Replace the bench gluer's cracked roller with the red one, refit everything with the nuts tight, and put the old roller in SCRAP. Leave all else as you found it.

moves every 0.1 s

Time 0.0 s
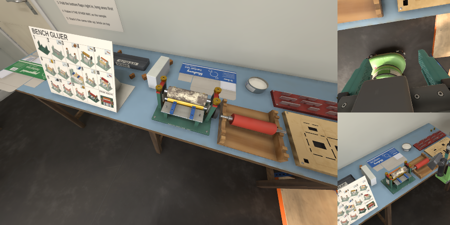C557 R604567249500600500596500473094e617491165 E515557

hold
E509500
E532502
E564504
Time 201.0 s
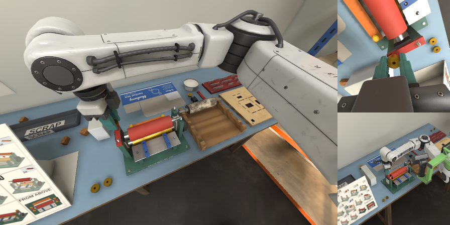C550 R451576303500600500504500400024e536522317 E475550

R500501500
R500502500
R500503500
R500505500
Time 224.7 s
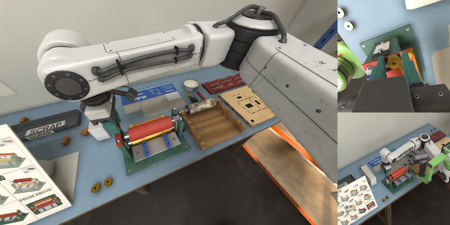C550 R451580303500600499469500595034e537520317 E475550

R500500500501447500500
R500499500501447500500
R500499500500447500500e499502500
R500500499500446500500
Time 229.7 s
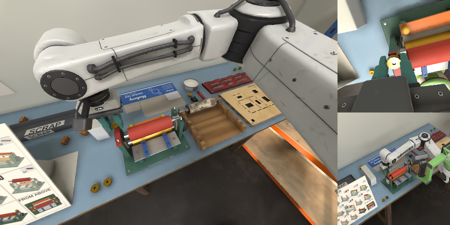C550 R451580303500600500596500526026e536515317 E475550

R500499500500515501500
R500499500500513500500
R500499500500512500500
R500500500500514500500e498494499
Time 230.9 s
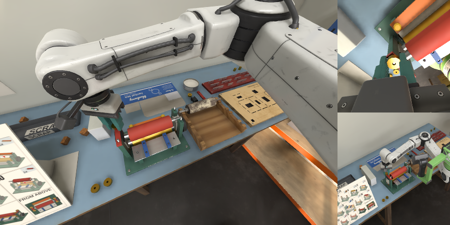C550 R451580303500600500599500485024e536514316 E475550

R500500500500509500500
R500500500500519500512
R500500500500517500500
hold
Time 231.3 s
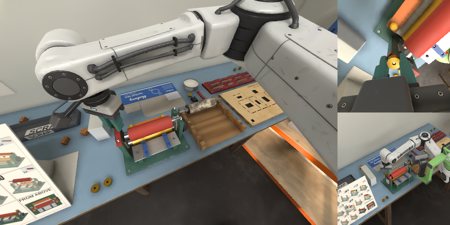C550 R451580303500600500595500469024e536514316 E475550

hold
hold
hold
hold
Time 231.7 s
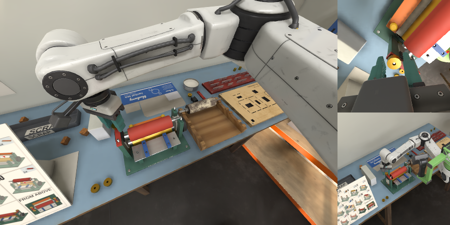C550 R451580303500600500595500468036e536514316 E475550

hold
R500492499
R500485499500499500503
R499482497500496500500
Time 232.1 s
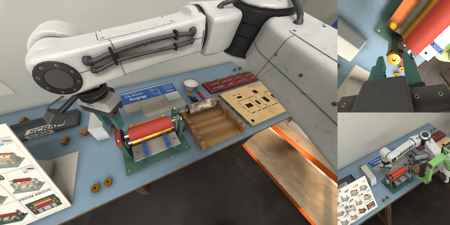C550 R451576303500600500595500469036e536512316 E475550

R497483493500492500500
R494486486500484500500e492492497
R491492479500475500500e489496497
R487499471500464500500e481502496
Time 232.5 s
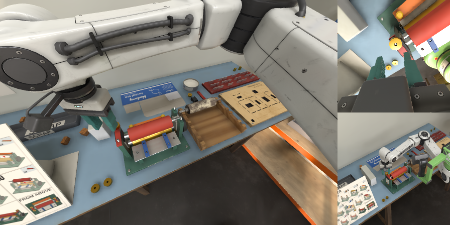C550 R448571296500600500600500497039e533509315 E475550

R484506465500455500500e475507495
R482513461500449500500e471513494
R483518461500446500500e472518494
R484523463500445500500e472521493
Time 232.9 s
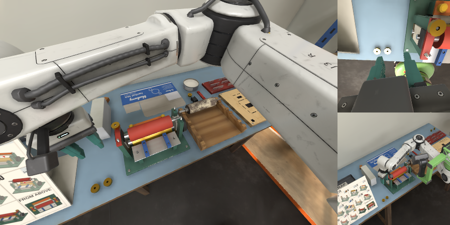C550 R441578280500600500575500567039e522514313 E475550

R484526465500445500500e473521492
R485531467500446500500e475519491
R487533471500447500500e478520491
R490533478500451500500e482522492
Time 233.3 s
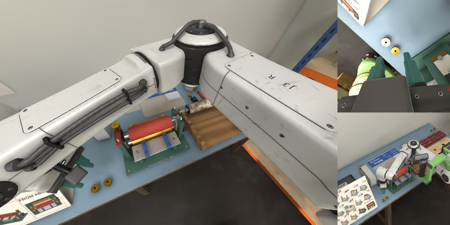C550 R435591267500600500505500600039e511523309 E475550

R493531484500457500500
R496528489500468500500
R498523494500479500500e495510497
R499519498500489500500
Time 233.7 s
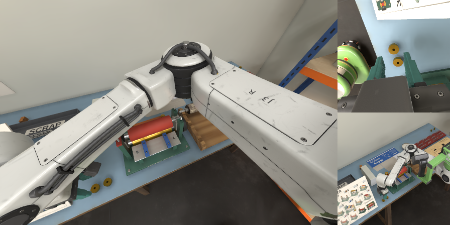C550 R433602263500600500464500593039e506530307 E475550

R499515500500495501500
R500509499500498501500
R500503499500499500500
hold
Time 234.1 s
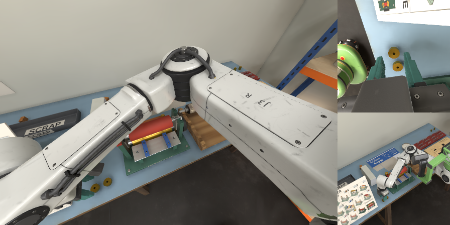C550 R433605263500600500461500592039e506532306 E475550

hold
R501505500
R501512501
R501518501e501509499
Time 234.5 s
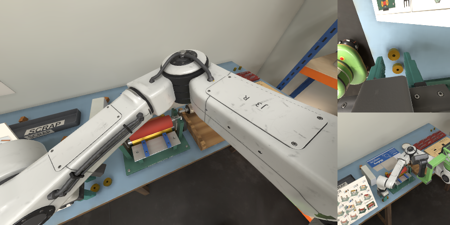C550 R433609263500600500461500592039e506534306 E475550

R501518501e499507498
R500516500
R500512500
R500505499
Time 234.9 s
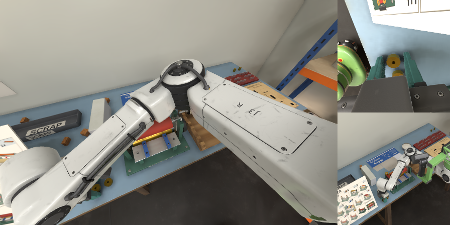C550 R433616263500600500461500592039e505539306 E475550

hold
R500500500
R501500500500500500461
hold
R500499500
hold
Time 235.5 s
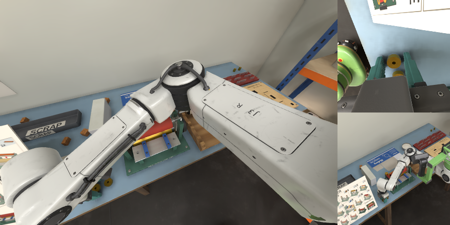C550 R433617263500600500461500592037e506539306 E475550

hold
hold
hold
hold
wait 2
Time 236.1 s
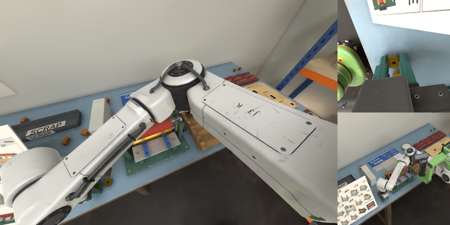C550 R433617263500600500461500592024e505539306 E475550

R500492500500499500500
R500485500500497500500
R502479501500492500500
R503475503500484500500
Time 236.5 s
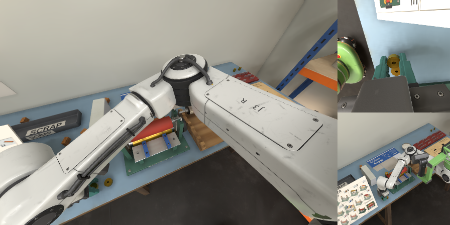C550 R433610264500600500453500588024e506536306 E475550

R505469506500471500500e506476505
R507465508500459500500e509472507
R509462511500451500500
R512462513500447499500
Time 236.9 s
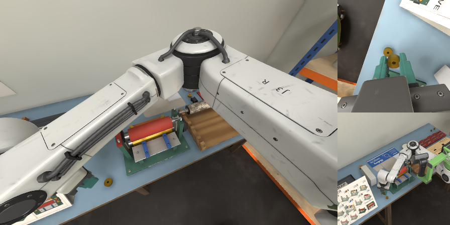C550 R437595268500600500410500544024e510526309 E475550

R513461515500445499500e517476507
R514463516500445499500e520475507
R514464517500445500500e522479507
R515465517500445500500e523485507
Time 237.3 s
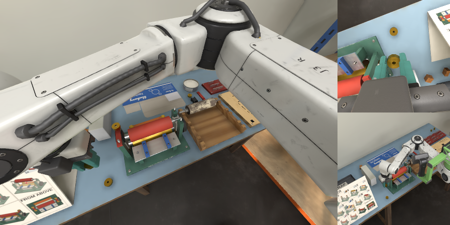C550 R443579274500600500406500466024e519516312 E475550

R517466519500445500500e522488506
R518469521500445499500e523491506
R520473524500445499500e527495507
R521479525500446500500e528499507
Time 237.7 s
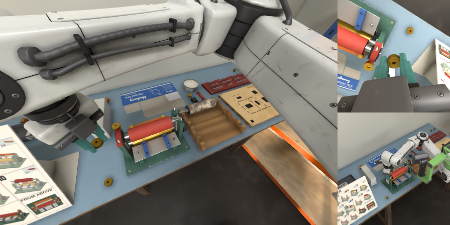C550 R451567284500600500459500409024e529512315 E475550

R519494522500453500500e525508507
R515510517500461500500e519516506
R510520510500471499500e511517504
R505522505500479500500e504515502
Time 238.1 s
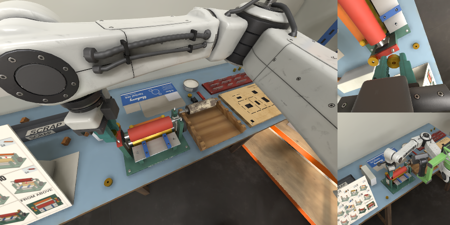C550 R457571290500600500510500401024e538517317 E475550

R501519501500488500500
R500515501500494500500
R500509500
hold
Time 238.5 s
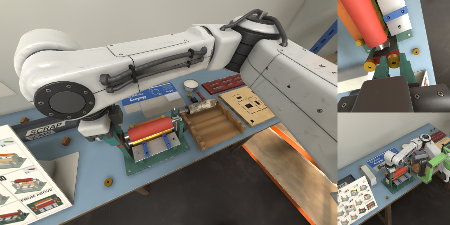C550 R457577290500600500519500402024e538522317 E475550

hold
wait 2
R500500500
R500502500
R500504499
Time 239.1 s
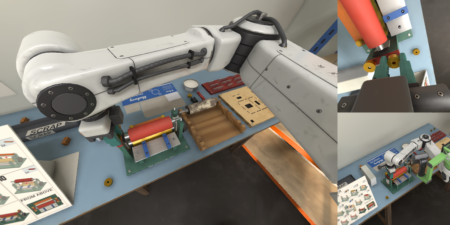C550 R457578290500600500519500402024e538522317 E475550

R500505499
R500505500
R500504500
hold
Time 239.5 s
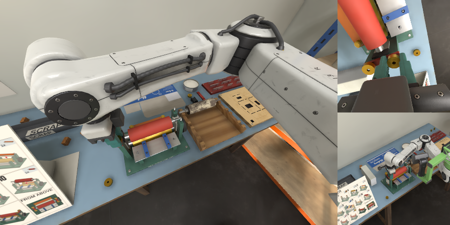C550 R457579290500600500519500402024e538523318 E475550

hold
hold
R500500500500523500500
R500501500500546500500e501495500
R500500500500556500500
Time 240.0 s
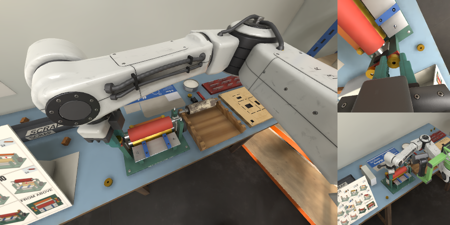C550 R457580290500600500486500401024e538523318 E475550

R500500500500557500500
R500500500500557500500e501496500
R500500500500556500500
R500500500500557500500
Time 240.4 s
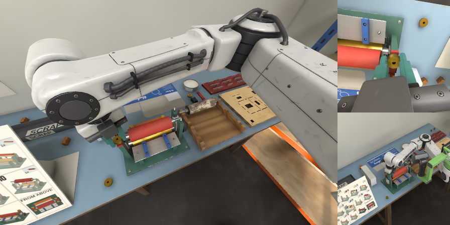C550 R457580290500600500418500443024e538521317 E475550

R500500500500557500500e501496500
R500500500500557500500
R500500500500557500500
R500500500500557500500e501496500
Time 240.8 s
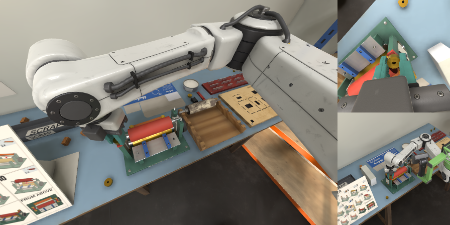C550 R457580290500600500403500523024e539520317 E475550

R500500500500557500500
R500500499500557500500e499492499
R500500499500557500500
R500500499500556500500
